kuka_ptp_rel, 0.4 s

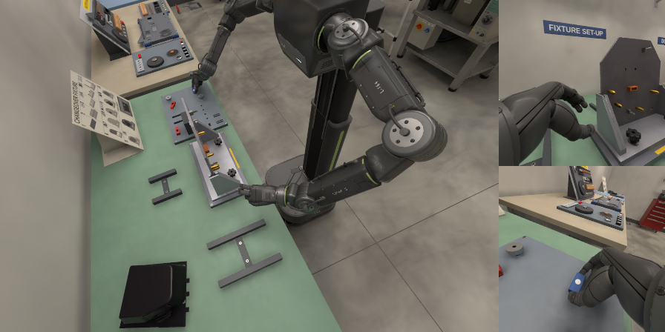R joints 31 68 -71 94 13 -63 155, 465 -475 908, 47 5 -88, 5 -100 -3, 21, tips 13 15 104, 12 62 106, 5 36 62, -9 34 56, -18 33 50. L joints 65 83 -114 101 54 36 54, 445 313 1036, 30 -73 -62, -89 2 -46, 30, tips 12 -18 104, 20 -61 106, 5 -61 106, -8 -34 55, -18 -33 50. Torso joints 890. Base. Camera 522 691 1701, -14 -56 -82, -92 38 -11

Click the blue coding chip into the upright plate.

R: GRIP(3.4)
R: SET_thumb({thumb_x 2.0, thumb_y 17.9, thumb_z -3.9})
R: SET_index({index_x 3.1, index_y -16.8, index_z -5.2})
R: SET_middle({middle_x 0.1, middle_y -0.6, middle_z -3.7})
R: SET_ring({ring_x 0.0, ring_y 0.1, ring_z -3.0})
R: SET_little({little_x 0.8, little_y -0.1, little_z -1.9})
